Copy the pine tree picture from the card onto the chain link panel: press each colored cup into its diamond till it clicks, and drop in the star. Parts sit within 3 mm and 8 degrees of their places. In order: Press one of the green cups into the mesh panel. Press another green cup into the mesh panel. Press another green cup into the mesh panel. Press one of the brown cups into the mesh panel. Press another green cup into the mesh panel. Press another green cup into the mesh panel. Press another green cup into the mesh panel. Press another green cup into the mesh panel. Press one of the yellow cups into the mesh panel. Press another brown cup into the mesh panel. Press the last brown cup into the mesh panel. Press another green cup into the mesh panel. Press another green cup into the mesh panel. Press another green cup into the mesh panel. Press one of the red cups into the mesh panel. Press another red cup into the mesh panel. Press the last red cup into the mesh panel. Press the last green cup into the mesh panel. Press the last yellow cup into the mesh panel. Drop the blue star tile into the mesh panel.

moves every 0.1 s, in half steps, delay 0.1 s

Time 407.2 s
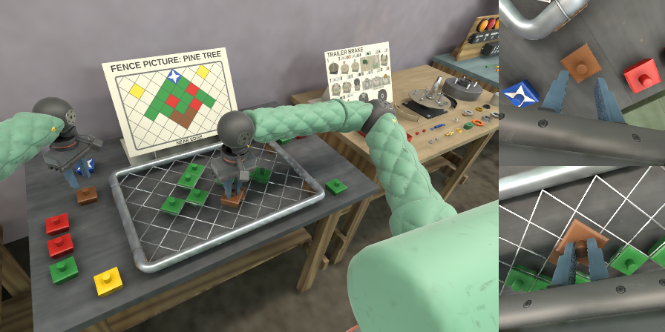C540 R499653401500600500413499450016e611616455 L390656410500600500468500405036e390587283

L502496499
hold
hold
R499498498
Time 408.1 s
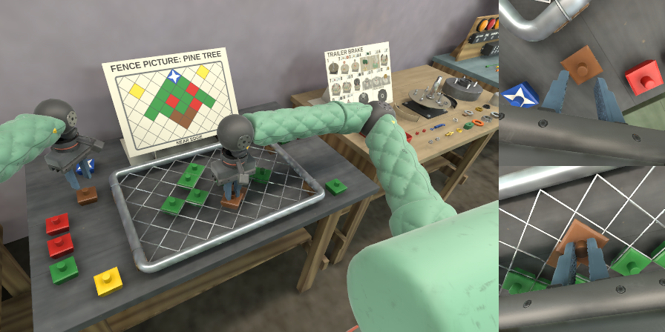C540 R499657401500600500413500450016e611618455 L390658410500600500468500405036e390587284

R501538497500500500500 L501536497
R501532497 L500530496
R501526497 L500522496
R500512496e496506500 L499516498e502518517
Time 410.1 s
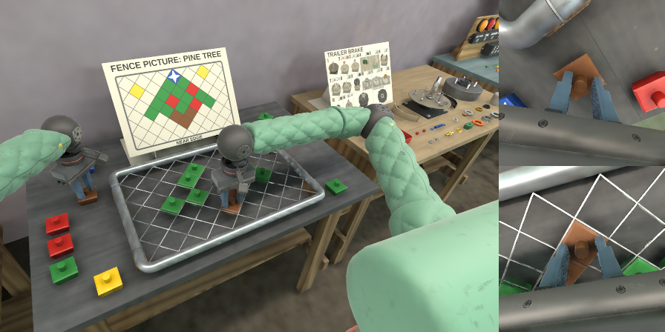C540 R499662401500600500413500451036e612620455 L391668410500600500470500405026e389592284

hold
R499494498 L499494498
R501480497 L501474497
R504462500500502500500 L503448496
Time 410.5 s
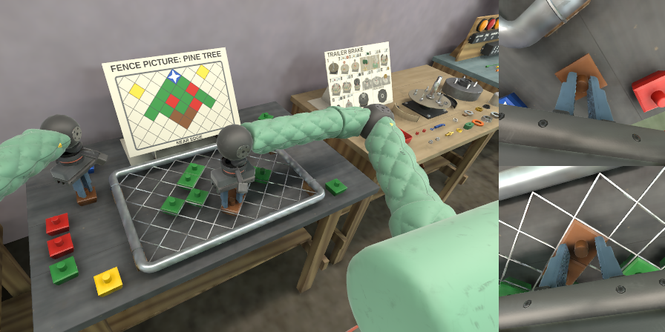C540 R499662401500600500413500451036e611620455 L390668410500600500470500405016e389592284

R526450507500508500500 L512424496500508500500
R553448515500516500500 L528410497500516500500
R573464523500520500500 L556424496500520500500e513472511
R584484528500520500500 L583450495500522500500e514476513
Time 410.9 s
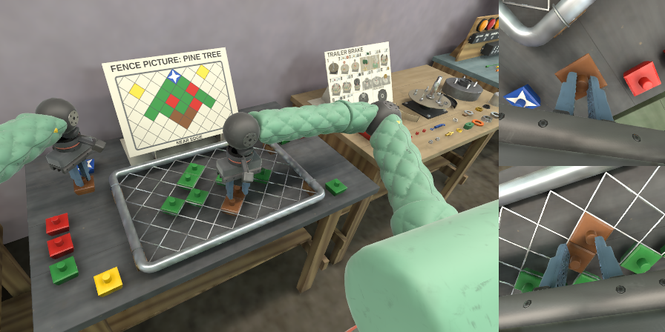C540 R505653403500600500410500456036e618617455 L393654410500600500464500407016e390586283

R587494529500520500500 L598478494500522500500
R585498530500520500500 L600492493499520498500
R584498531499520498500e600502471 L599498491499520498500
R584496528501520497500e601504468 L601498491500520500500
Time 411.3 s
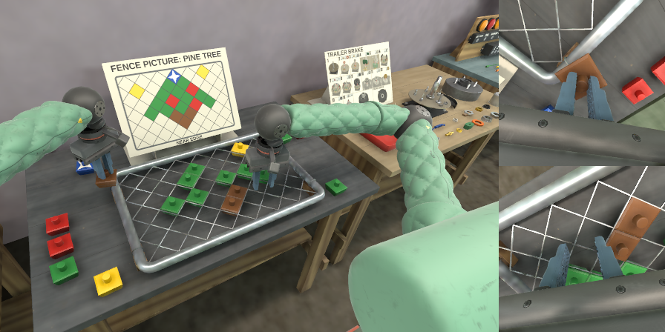C540 R523651410499600500404499471036e641618450 L413647409500600500450500414016e392581284

R586494527502520499500e595508462 L604496491500520500500
R589498528500520500500 L604496491499522498500
R587498529500520500500 L602498492499522498500e517498536
R584498528499520498500 L602498492502520499500e518498540
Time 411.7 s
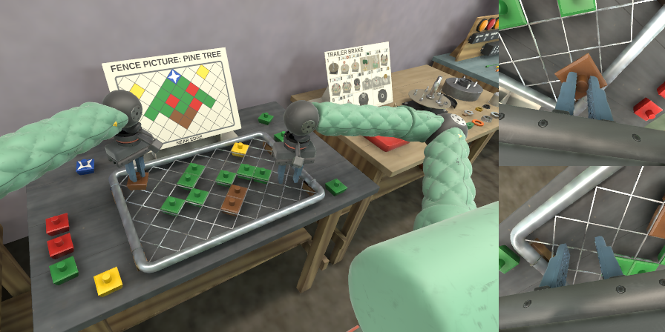C540 R542651416499600500401499485036e664618441 L435647407500600500437500423016e395578288

R584496528501520497500 L602496492502520499500e519498542
R584496528502520499500 L599498491499520498500e523496544
R584496528500520500500 L599500491499520498500
R584498528500520500500 L599498491500520500500
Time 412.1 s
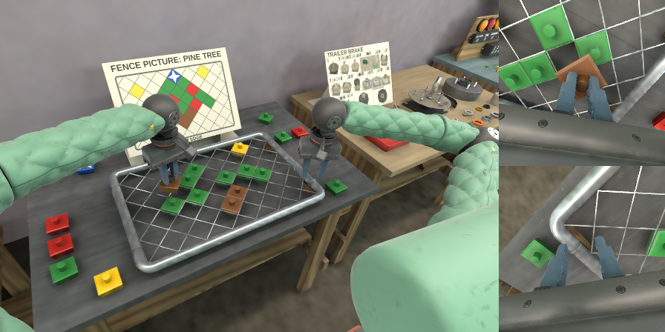C540 R562651423500600500400500501036e685621427 L458647406500600500425500433016e399576295

R583502529502520499500 L599500491500520500500
R581506526502520499500 L597508492499520498500e531502556
R561514518500516500500 L573518494499516498500
R538522512499512498500 L546526494502512499500
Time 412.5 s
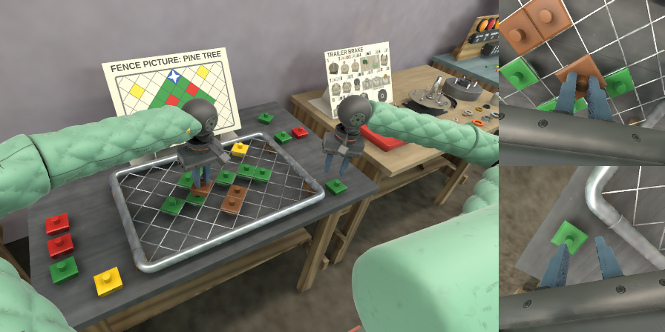C540 R580652430499600500401499516036e702623412 L480649405500600500416500446016e405574304

R517516507501508497500 L521520496502508499500
L504504498
R501496497
hold
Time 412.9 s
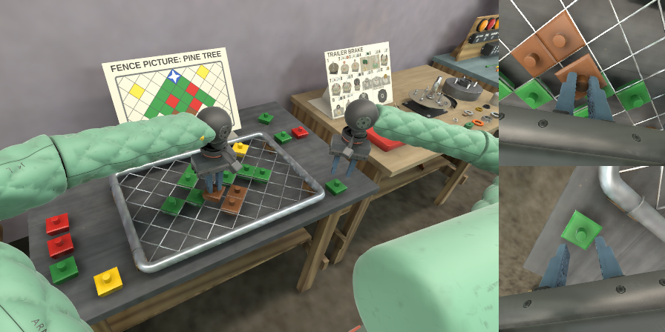C540 R585656432500600500402500522036e706623407 L486653404500600500413500451016e407576308

hold
hold
hold
L497498499
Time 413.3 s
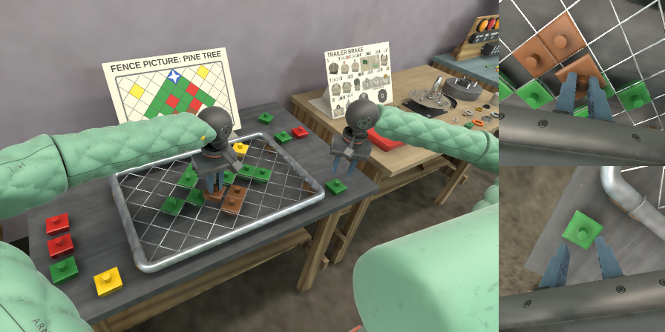C540 R586656432500600500403500522036e707623407 L487653404500600500413500451016e407576308

hold
hold
hold
R501512497 L502524495
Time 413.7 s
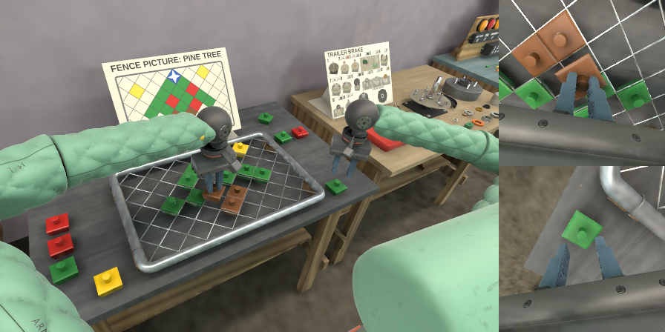C540 R585656432500600500403500522036e707623407 L486653405500600500413500451016e407576308

R501528497 L502548495500498500500
R499536498 L503550496
R499536498 L501536497e502520517
R501530497 L500530496e503516514
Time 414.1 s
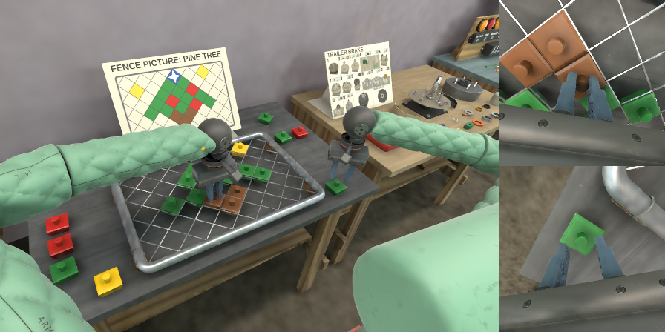C540 R585663432500600500403500522036e707623406 L487662404500600500413500450016e406580310

R503522496 L500526496e502518512
R499516498 L500510496e504512512
R497510499 L500494496
L500490496
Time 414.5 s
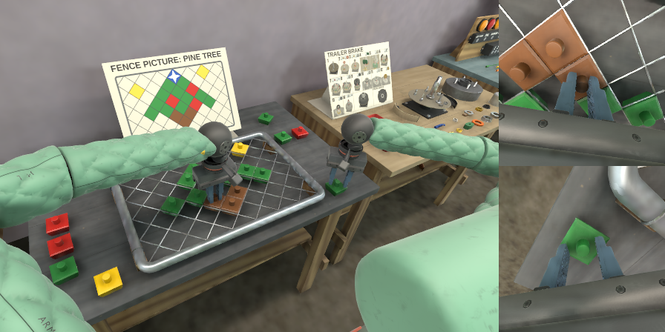C540 R586668432500600500403500522036e708623405 L487663404500600501413500450016e406581310

hold
hold
hold
hold
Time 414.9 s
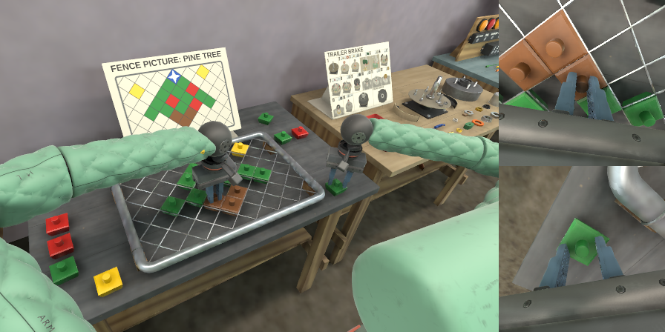C540 R586668432500600500403500522036e708623405 L487663404500600500413500450016e406581310

hold
R501498497500502500464 L500490496500500500520
hold
hold
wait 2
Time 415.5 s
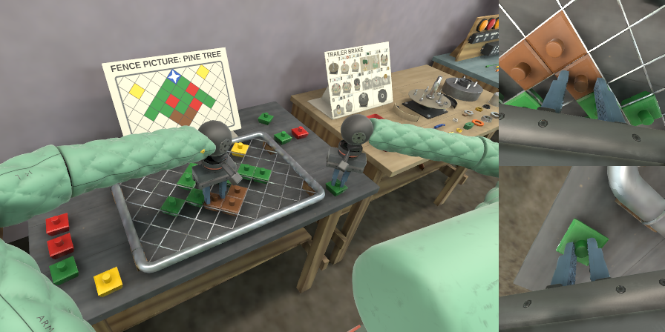C540 R586668432500600500403500523016e708623405 L487662404500600500413500450036e406580310

hold
R499484498 L499488498
R499460498 L499468498
R494434497500494500500 L484452486500494500500
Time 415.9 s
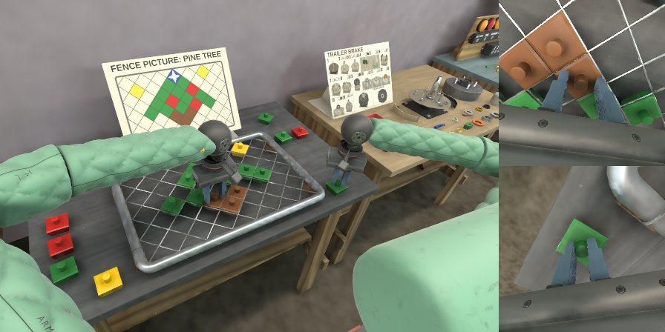C540 R586668432500600500403500523016e708623405 L486662404500600500413500450036e406580310

R483414493500486500500 L457450468500484500500
R459418490500482500500 L433460454500478500500e470484439
R428440488500480500500 L420480445500478500500e465492428
R407466485500478500500 L416492442500478500500e463502424
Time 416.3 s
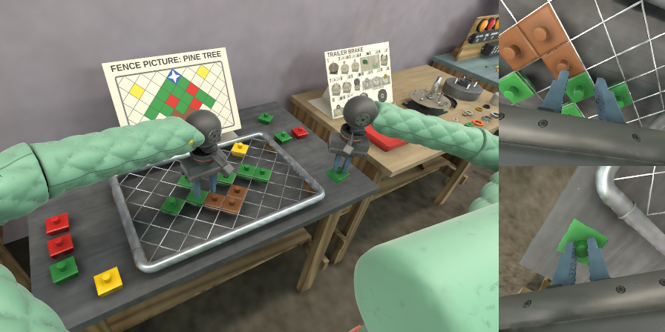C540 R581652431500600500401500515016e703622411 L478652399500600500419500442036e402576300

R399486483500480500500 L415498445500476500500e464508426
R398494481500480500500e398486582 L416496442500476500500e467508423
R398496481500480500500 L418496441500476500500e469510424
R400496480501480502500 L418496441500476500500e472512424
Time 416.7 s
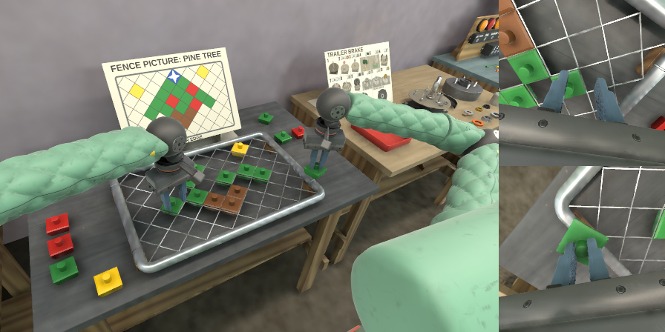C540 R560648428501600500400501499016e682620429 L459652387500600500430501428036e393576281

R400498480501480502500 L416496442498476501500e475514425
R399498483500480500500 L416498442498476501500e477518426
R397498484500478500500 L416498442500476500500e481516424
R399496483501478502500 L419498443500478500500e485516427
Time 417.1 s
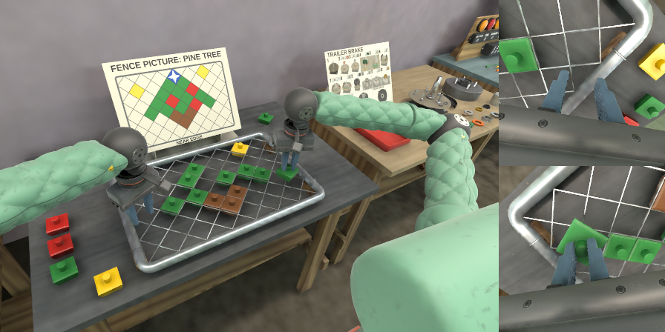C540 R537648425501600500401501484016e659617443 L441651375500600500445500417036e387578261

R400496480501480502500 L419496443500476500500e486518426
R400496480501480502500 L416496442500476500500e489522431
R399498483501480502500 L416498442501476502500e491522430
R398502481500480500500 L414500443501476502500e492526432
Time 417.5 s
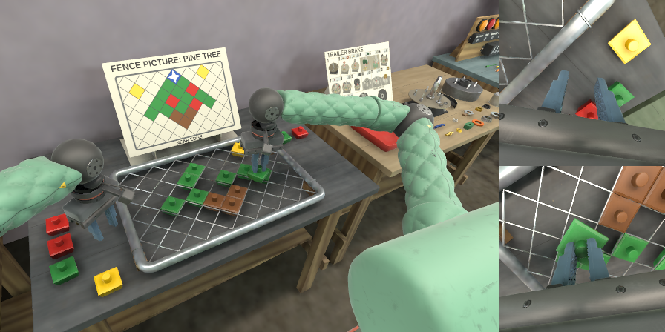C540 R515647421500600500405500468016e635616451 L423651363501600500460500408036e384581243

R398504481500480500500 L416502442500476500500e495524437
R416512485501480502500 L430512451498480501500e496522453
R441526490501484502500 L449522463498482501500e496522471
R470524495501490502500 L474520480500488500500
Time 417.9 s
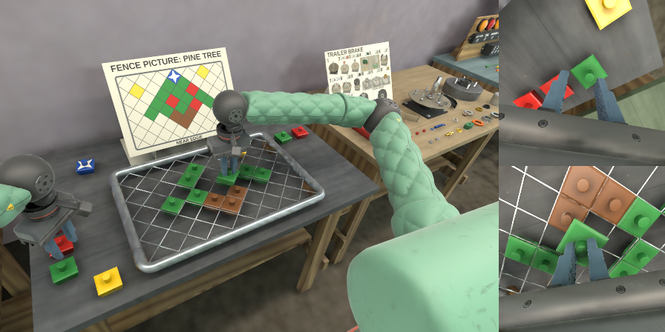C540 R496649418501600500410500456016e612615455 L406652352501600500475501403036e383585227

R492510497 L493508495
R502500499 L502498499
hold
hold
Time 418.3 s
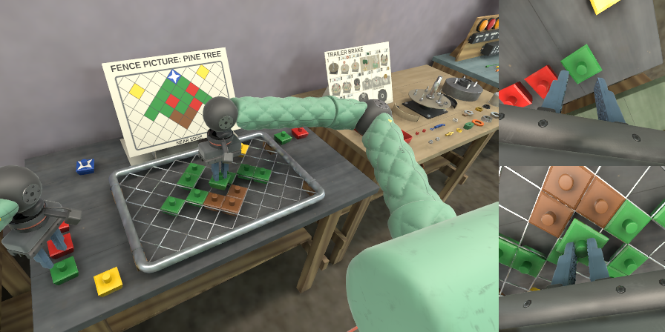C540 R489653417500600500413500450016e608617455 L401656349501600500482500402036e383588224

hold
hold
R504498500 L504496503
hold
R504498500
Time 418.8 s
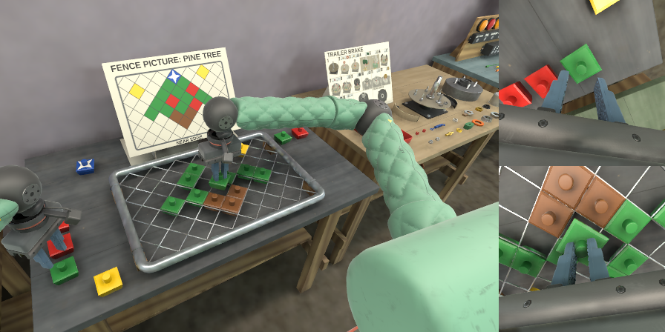C540 R489653417500600500413500450016e608617455 L401656349501600500482500402036e383588224

hold
hold
R502524499500502500500 L504514498
R502548499500504500500 L504530498500498500500
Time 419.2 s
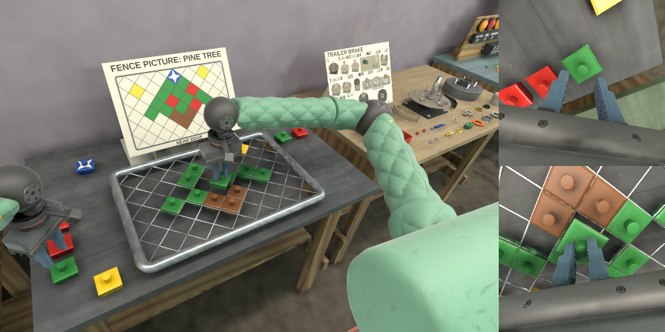C540 R490653418500600500413500450016e608617455 L401656349501600500482500402036e383588224

R502550499 L502538499
R502534499 L502536499
R502528499 L502530499
R502526499 L502522499e497506515
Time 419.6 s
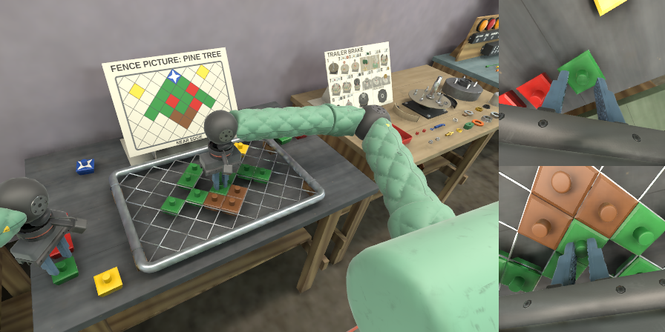C540 R490663418500600500413500452016e609622456 L401664349501600500483500401036e382591225

R502512499 L502516499
R502496499 L501510502
R502492499 L500504500
R502490499
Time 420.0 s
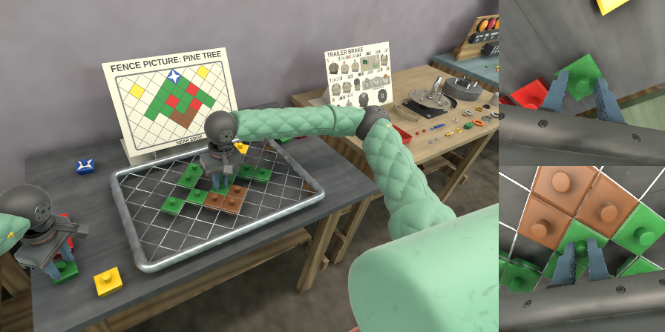C540 R490663418500600500412500452016e609622456 L401669349501600500483500401036e382592226

hold
L504496498
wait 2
L504496498
L503496496
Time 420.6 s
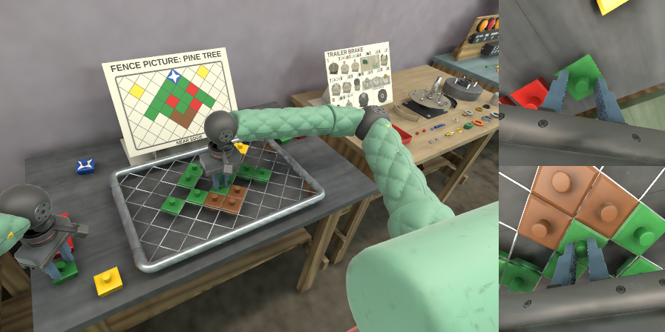C540 R490663418500600500412500452016e609622456 L401669349501600500483500401036e382592225

hold
hold
hold
R502490499500500500520 L502498499501498502464
hold
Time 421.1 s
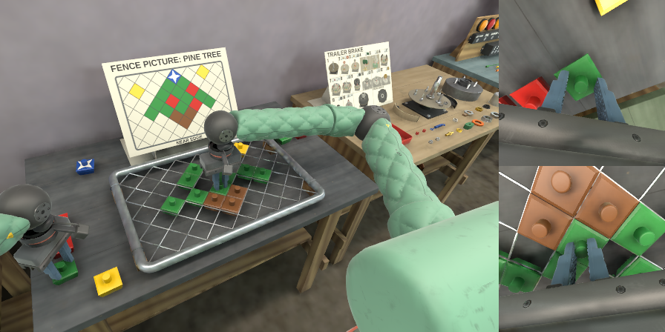C540 R490663418500600500412500452016e609622456 L401668349501600500483500402036e382592225

L504498498500500500500
hold
hold
R502500499
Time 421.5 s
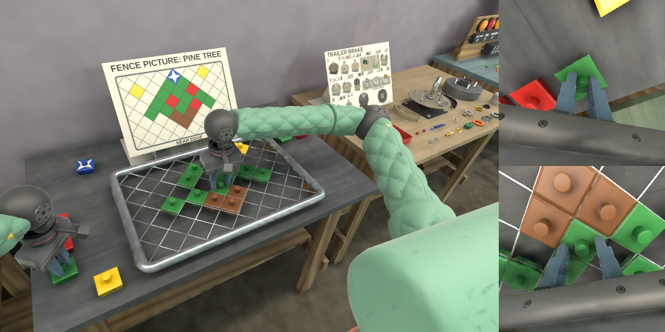C540 R490662418500600500412500452036e609622456 L401668348500600501483501401016e382592225

R502488499 L500484500
R502466499 L502460499
R515450515500506500500 L506434503500506500500
R535448545500514500500e538480496 L515414512500518500500e507466523
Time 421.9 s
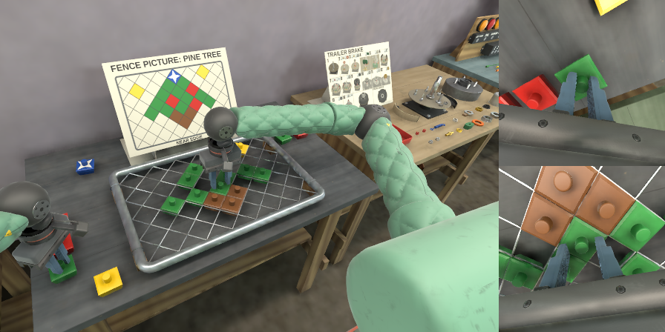C540 R490659418500600500412500452036e609621456 L401665349500600500483500401016e382591224

R554460573500520500500e563486495 L532414531498526501500
R562480585500520500500e571500493 L552440552498526501500
R565496590500520500500 L565468570500526500500
R562500589500520500500 L570488574500526500500
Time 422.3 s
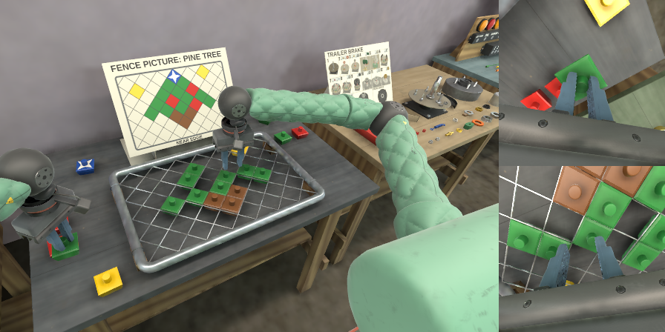C540 R498651429500600500408500462036e622617454 L406650353500600500469500405016e384583232

R563498591500522500500 L573496575500528500500e507488605
R563496587500520500500 L571496571502528499500e512488602
R564494589502520499500 L573496572502528499500e514490601
R564494589502522499500 L574496574502528499500e517496606
